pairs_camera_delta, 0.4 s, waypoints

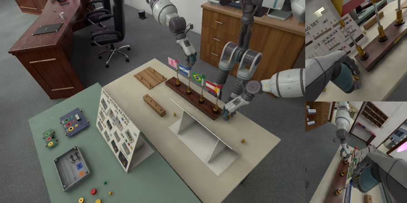R 243 -249 1162, 13 67 73, 37 65 -66, 2, tips 21 45 153, 34 66 154, 9 70 154. L 509 95 1174, 14 67 73, 92 -36 16, 20, tips 22 -38 153, 34 -78 154, 9 -78 154. Base. Camera 1017, -14 -67 -73

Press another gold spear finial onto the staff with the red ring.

R: position x=+0 y=+0 z=+0 rotation rx=+0.1 ry=+0.4 rz=+0.6 grip=-2 thumb thumb_x=-1 thumb_y=+10 thumb_z=-3 index index_x=-1 index_y=-3 index_z=-1 middle middle_x=-1 middle_y=-8 middle_z=-4 | L: position x=+0 y=+0 z=+0 grip=-11 thumb thumb_x=-1 thumb_y=-5 thumb_z=+0 index index_x=+0 index_y=+7 index_z=+0 middle middle_x=+0 middle_y=+6 middle_z=+0 | base forward=+0 left=+0 turn_left=+0.0
